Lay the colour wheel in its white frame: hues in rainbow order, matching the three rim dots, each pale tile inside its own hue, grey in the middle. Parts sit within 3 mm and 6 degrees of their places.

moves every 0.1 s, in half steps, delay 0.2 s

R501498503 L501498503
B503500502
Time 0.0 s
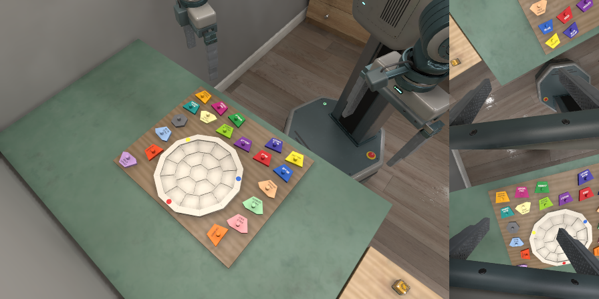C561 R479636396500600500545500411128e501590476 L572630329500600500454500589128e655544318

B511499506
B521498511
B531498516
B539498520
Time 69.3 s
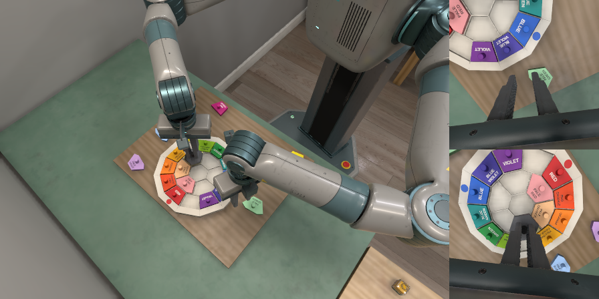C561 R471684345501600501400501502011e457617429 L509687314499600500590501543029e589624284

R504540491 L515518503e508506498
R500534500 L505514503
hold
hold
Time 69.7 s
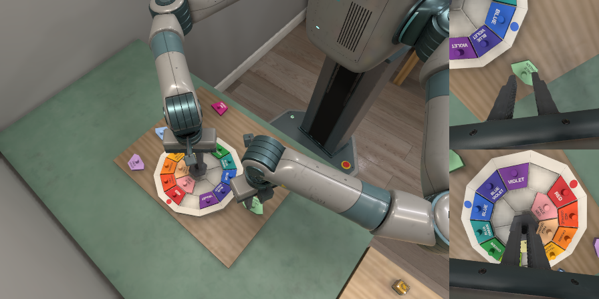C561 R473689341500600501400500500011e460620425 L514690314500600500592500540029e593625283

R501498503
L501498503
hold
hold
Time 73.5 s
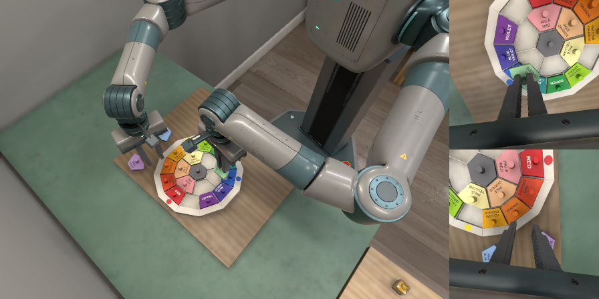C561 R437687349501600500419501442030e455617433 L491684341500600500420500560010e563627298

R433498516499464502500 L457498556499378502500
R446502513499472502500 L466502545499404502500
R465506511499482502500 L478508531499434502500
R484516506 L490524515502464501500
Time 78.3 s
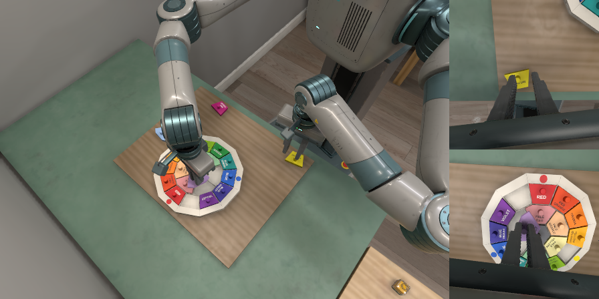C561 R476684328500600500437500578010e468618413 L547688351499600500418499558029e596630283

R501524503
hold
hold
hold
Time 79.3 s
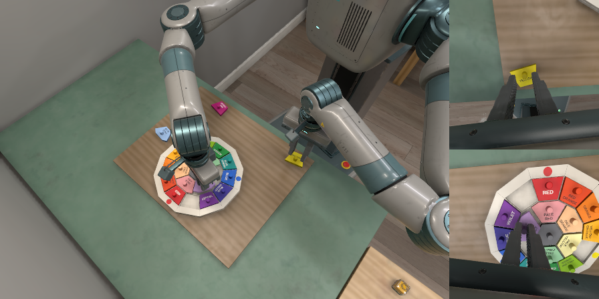C561 R477690328500600500442500581010e468621413 L548691352500600500420500560029e596632283

hold
hold
R501500503 L501500503
R499508502500502500500 L499514502
R499516502 L500528500
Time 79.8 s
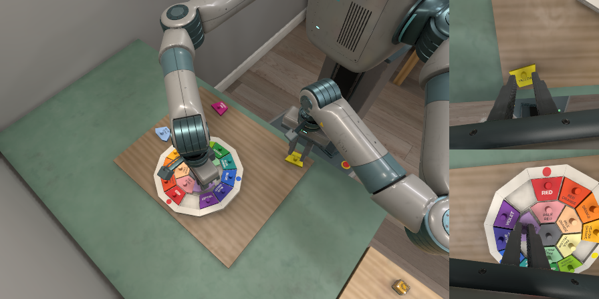C561 R477690328500600500442500581010e468621413 L548691352500600500420500560029e596632283

R498522503 L500534500
R500522504 L502530501
R501518503 L501518503
R501514503500500500519 L501508503500500500471
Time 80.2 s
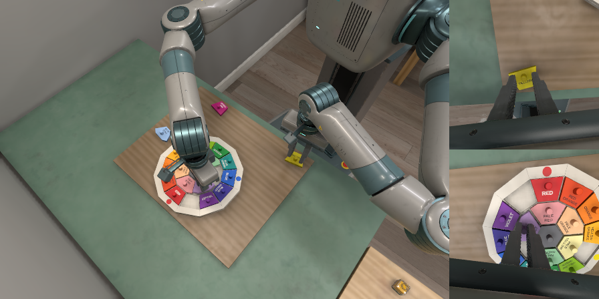C561 R477693328500600500443500582010e468623413 L548695351500600500420500560029e597635283

hold
hold
hold
R501494503 L501494503
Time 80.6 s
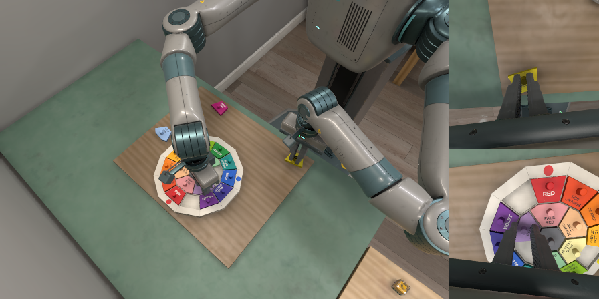C561 R477695328500600500443500582029e469624413 L548697351500600500420500560010e598636284

R501474503 L501474503
R497454505 L495450504500502500500
R479448518 L476430508500518500500
R456456536 L449424513500540500500
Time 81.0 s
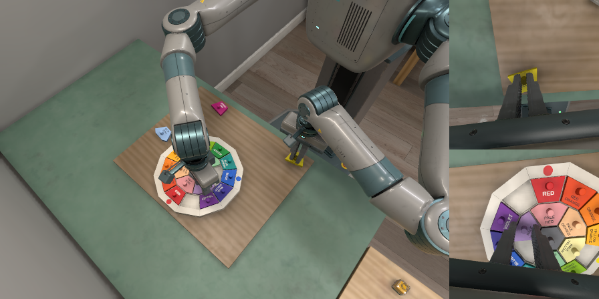C561 R477692328500600500443500582029e468622413 L548694351500600500420500560010e597634283

R423462557 L413442518500570500500e420452517
R398464574 L383468523500592500500
R381460585 L365490525499606502500
R376456589 L360496526499612502500
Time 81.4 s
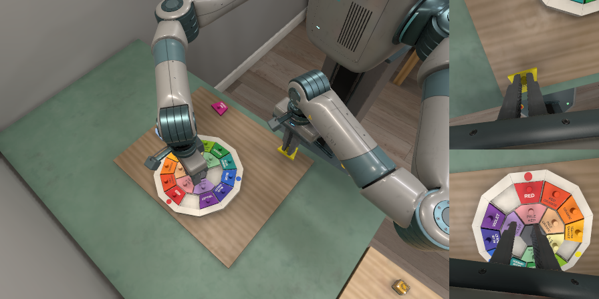C561 R465685336500600500443500582029e462618421 L535684354501600501446500584010e584626286

R378452590 L360498526498614503500
R378454590 L360498526498614503500
R378454590 L360500526501612503500
R376454589 L359500523501612503500
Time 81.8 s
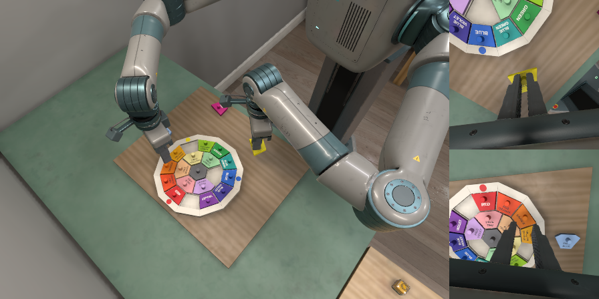C561 R444678351500600500443500582029e454614436 L511683358501600500511500599010e566623295

R377454588 L359498523501612503500
R377456588 L359498523500614504500
R380458587 L362498523500612504500e413480584
R385464583 L369500523500608504500e418480587
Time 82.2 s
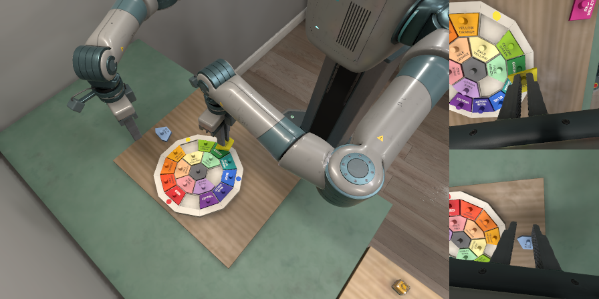C561 R422670366501600500443500582029e449609447 L486683362502600501571498571010e550621307

R409476568 L394502517500586504500
R438486545 L426508512500560504500
R468494524 L462524504500532504500
R489496510 L487540499
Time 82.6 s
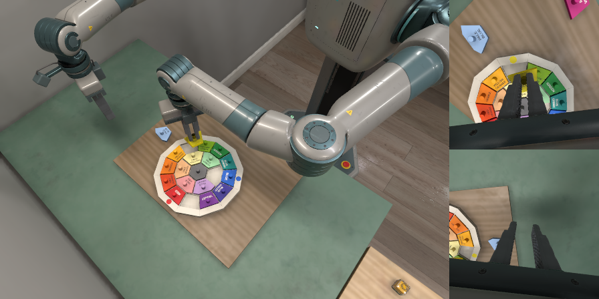C561 R404666379501600500443501582029e448606452 L466684366501600500597498524010e538618321

L499536497
L503520499499502502500
hold
hold
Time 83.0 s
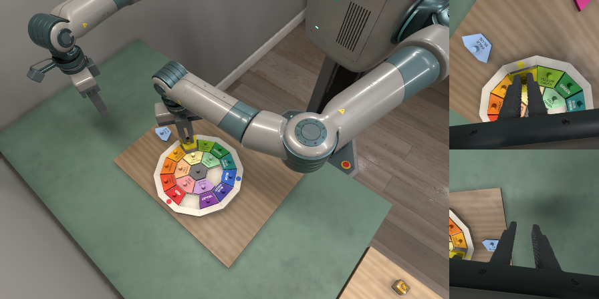C561 R402666380500600500443500582029e448606452 L464690366500600500598500518010e537621322

hold
L503498499
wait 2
R507498497 L504498498
L505498496
R507496497
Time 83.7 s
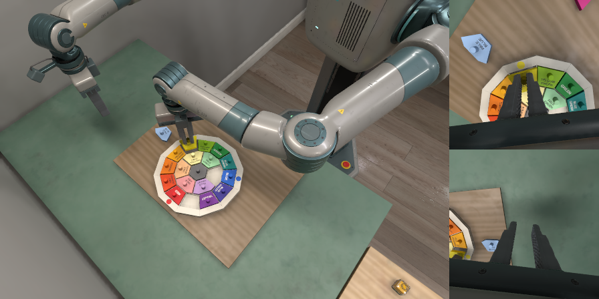C561 R402666380500600500443500582029e448606452 L464690366500600500598500517010e537622322

R506496499
hold
hold
hold
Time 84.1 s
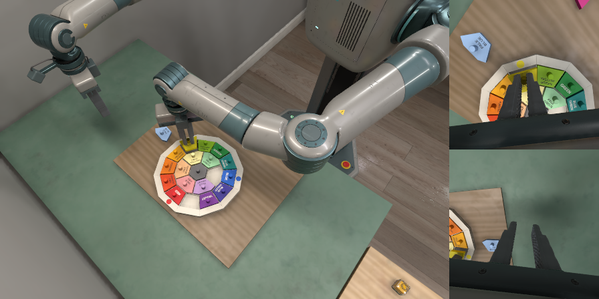C561 R403666379500600500443500582029e448606452 L464690365500600500598500517010e538622322

L503506499
L503516499
L503522499
L503522499
L503518499
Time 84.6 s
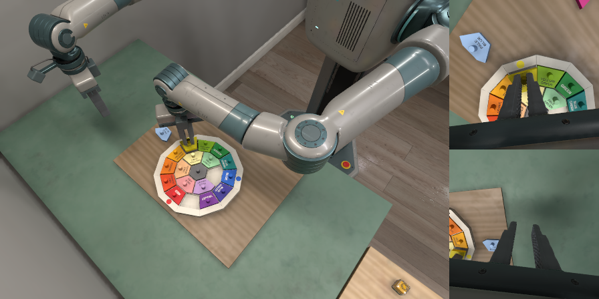C561 R403666379500600500443500582029e448606452 L464692365500600500598500517010e538623322

L503514499500500500519
hold
hold
hold
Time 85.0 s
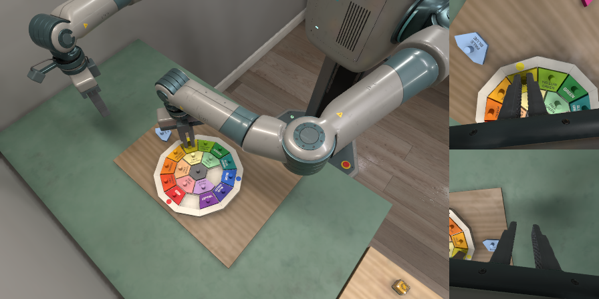C561 R403666379500600500443500582029e448606452 L464695365500600500598500517010e538625322

hold
hold
L503494499
L503474499
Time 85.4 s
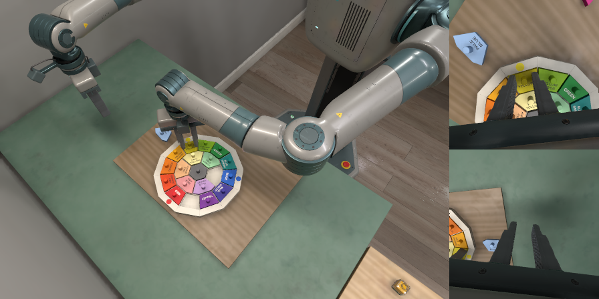C561 R403666379500600500443500582029e448606452 L464695365500600500598500517029e538625322

L505454503
L515450521
L527460543e496480502
L547478575e492488509
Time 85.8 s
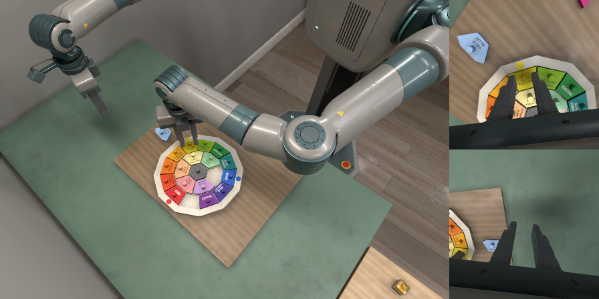C561 R403666379500600500443500582029e448606452 L465690366500600500598500517029e538622322

L560490598
L570496614
L574498619
L574498621
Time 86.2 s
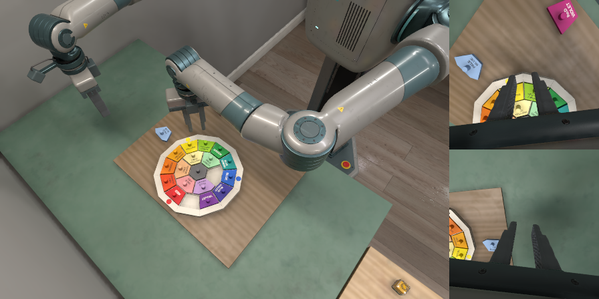C561 R403666379500600500443500582029e448606452 L474687381500600500598500517029e536621324

L571500615
L558512592
L541522562
L523520531
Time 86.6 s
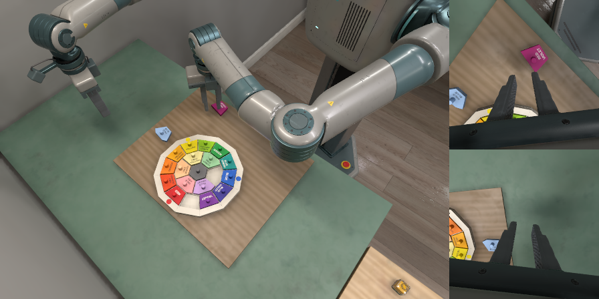C561 R403666379500600500443500582029e448606452 L485688401500600499598500517029e532623331

hold
hold
hold
hold
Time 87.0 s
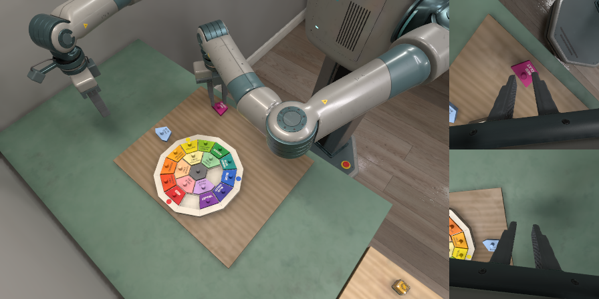C561 R403666379500600500443500582029e448606451 L488691405500600500598500517029e531625332

L503514499
L503530499
L503536499
L503528499
L501516498
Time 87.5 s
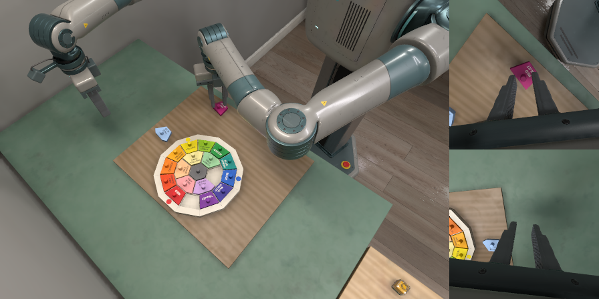C561 R403666379500600500443500582029e448606452 L488695405501600500598499517029e532628333

L503508499500500500470
hold
hold
hold
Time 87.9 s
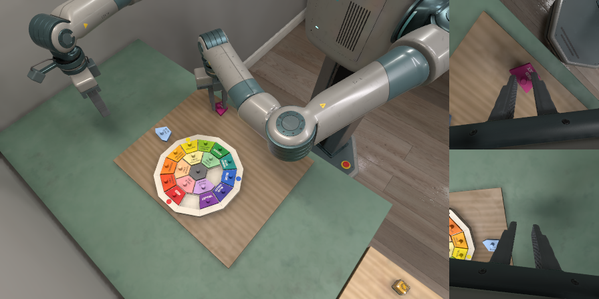C561 R403666379500600500443500582029e448606452 L488697405501600500598499517010e532629333

L503494499
L503474499
R504498500500498500500 L500450496502498501500
R514506500500492500500 L496430476501492503500
R526514500500484500500 L490424446500486500500e514450464
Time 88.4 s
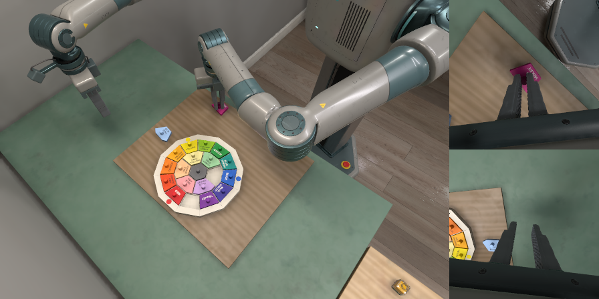C561 R403666379500600500443500582029e448606452 L488695405501600500598499517010e532628332

R543526499499474502500 L481442407500478500500
R555534500499466502500 L475468377500472500500
R562542499500460500500 L472490358500466500500
R567544500501458498500 L470498350500464500500
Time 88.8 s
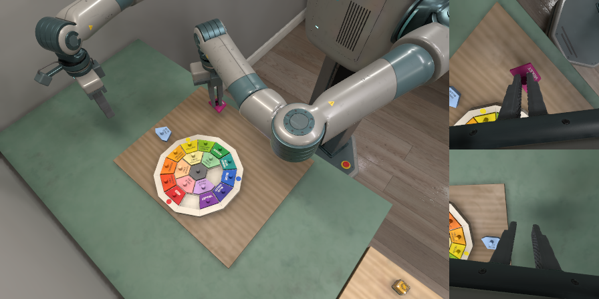C561 R407669379499600500434500575029e447608456 L485684394500600500596500526010e536621324

R567544500499458497500 L469498349498464499500
R567544500499458497500 L469498349497464501500
R567544500500458500500 L467498351497466501500
R565544499500458500500 L469498349499466502500
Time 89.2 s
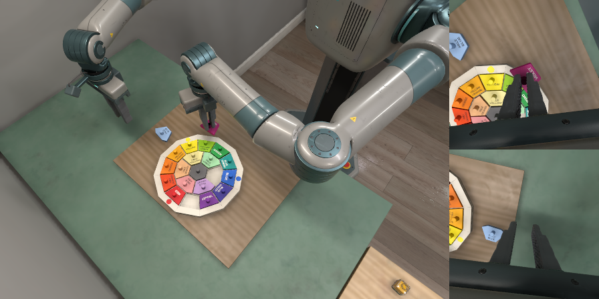C561 R418677379500600500418500557029e446613461 L479683369501600501589499546010e545620313

R567540500500458500500 L469498349499464502500e533492467
R564536501501458498500 L470498350499464502500e526490474
R564522501501458498500 L469498352499464502500e515488484
R562510499499460497500 L470498357497466501500
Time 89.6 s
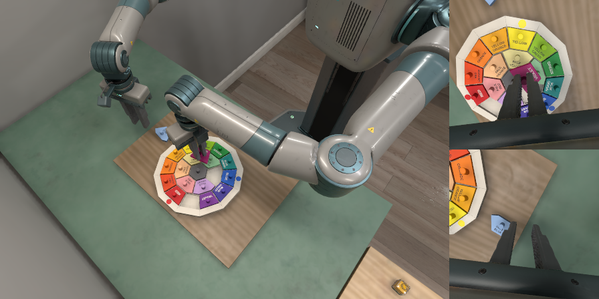C561 R429685379499600500406499534029e446617463 L473684343501600501577499564010e551619306

R552504500498468499500 L478502386497474501500
R535506501500478500500 L486508422497482501500
R521514501500488500500 L493524460
R509520501 L498538484499496502500
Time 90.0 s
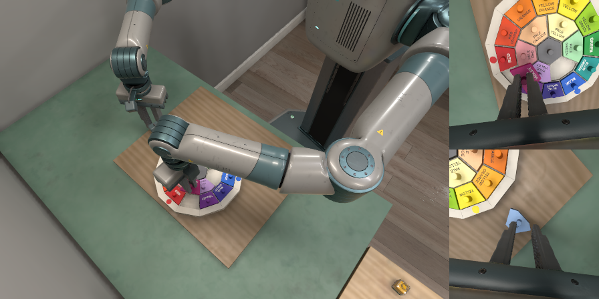C561 R439687379500600500401500512029e446619464 L468684320501600501564499577010e552618305

R504516500 L501534498499498502500
R502508501 L502518501
hold
hold
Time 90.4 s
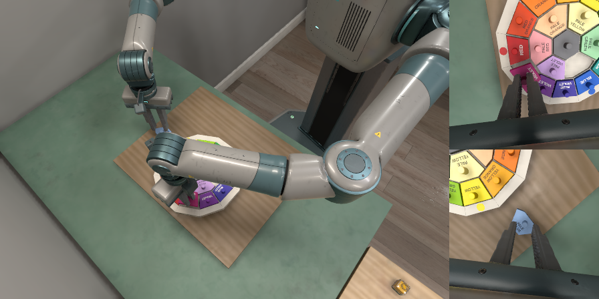C561 R440690379500600500400500508029e446621464 L468689316500600500561500579010e552621305

hold
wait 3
R500498500 L502498504
hold
hold
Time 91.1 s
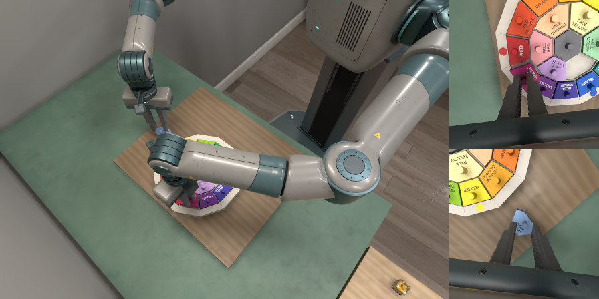C561 R440691379500600500400500508029e446621464 L468690316500600500561500579010e552621305

R502498501
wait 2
R503514499 L503508499
R501530498e503514488 L503518499500502500500
R502536497e503512488 L503524499
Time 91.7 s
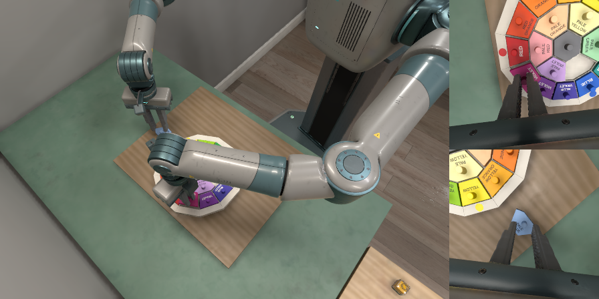C561 R440691379500600500400500508029e446621464 L468690317500600500561500579010e552621305

R501528498e503510492 L502522501
R503516499e502510497 L502516501
R503506502500500500471 L502512501499500502519
hold
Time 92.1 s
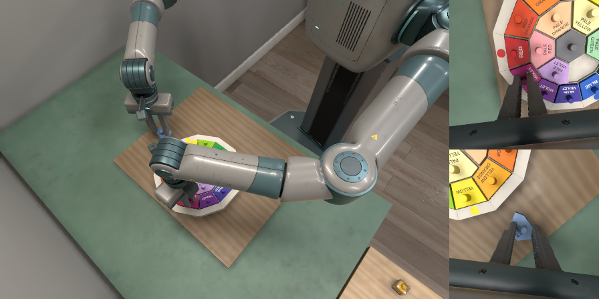C561 R440697378500600500400500508029e446623464 L468694316500600500562500579010e552623306

hold
hold
R503494499 L504494500
R503474499 L504476500
R504450498500496500500 L506454502
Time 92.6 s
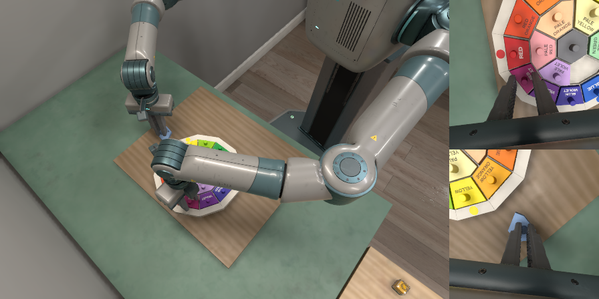C561 R440697379500600500400500508011e446623464 L467695316500600500562500579029e552624306

R518428487500478500500 L526450505
R536422473500454500500 L551456509500500500507
R560442451500422500500 L587460513e561486449
R580468435500396500500 L615456517501500498511e583480437
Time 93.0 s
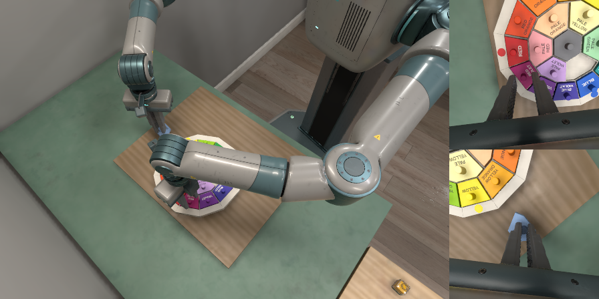C561 R441689378500600500400500501011e446618462 L470689317500600500562501579030e556621302

R591490425502380501500 L633450519
R595496423500376500500 L640448523501500498518
R596498421500374500500 L640446523
R595498423498374499500 L640448526501500498523
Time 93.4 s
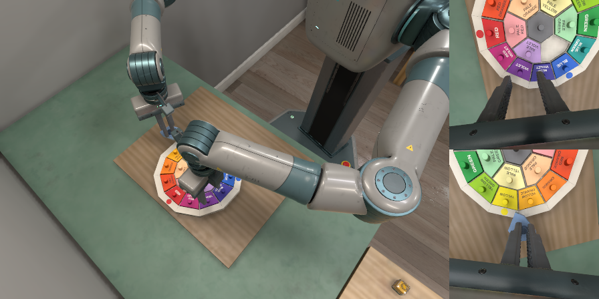C561 R454684366500600500418500443011e449616449 L488681320499600499562501579062e572617291

R595498423498372499500 L641448524
R593498422498372499500 L640448526502500497529
R593498422500372500500 L639450525e594474468
R590500427499378502500 L634456524502498497511e594474472
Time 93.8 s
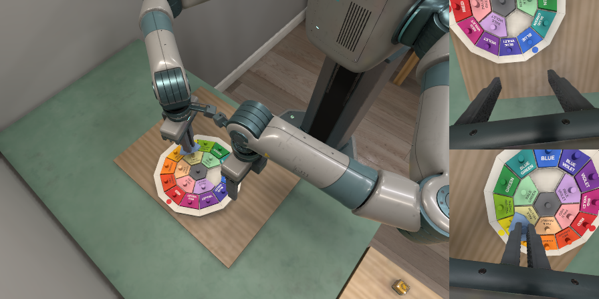C561 R470684352501600500480500402011e455616434 L512673324499600499562502579103e589614283

R572502444499404502500 L607470519
R548508462497434501500 L574484514
R524524482498464499500 L538494510
R509540494
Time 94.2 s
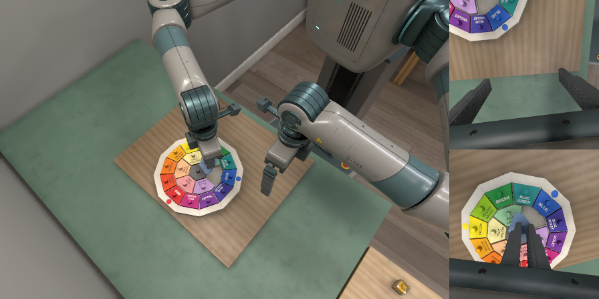C561 R485684340500600501545501411011e462615421 L534666327499600499561501579128e603611279

R502534501
hold
R501502503
hold
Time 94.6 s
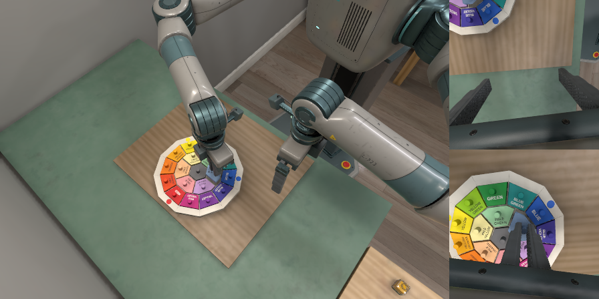C561 R486690338500600500555500416011e463619420 L536666327500600500561500579128e604611279

hold
hold
hold
hold
R500498504 L498498503
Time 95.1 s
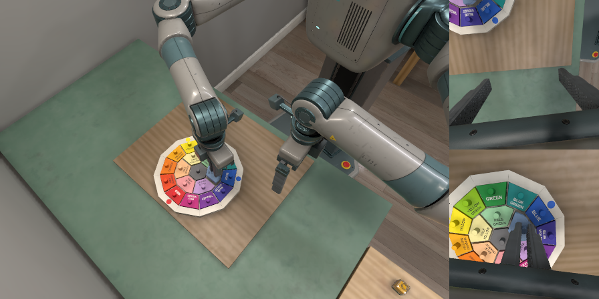C561 R486690338500600500555500416011e463619420 L537666327500600500561500579128e605611279

hold
hold
L500498504
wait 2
R501508503
R501518503
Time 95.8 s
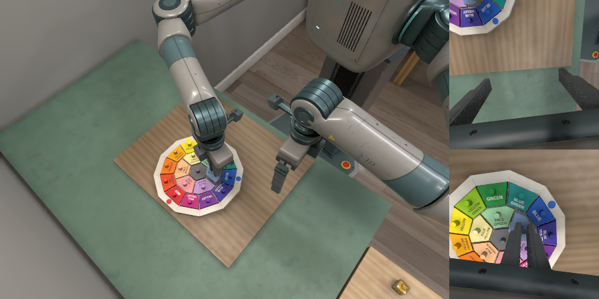C561 R486690339500600500555500416011e462619420 L536666328500600500561500579128e604611279

R501524503
R501522503
R501518503
R501514503500500500519
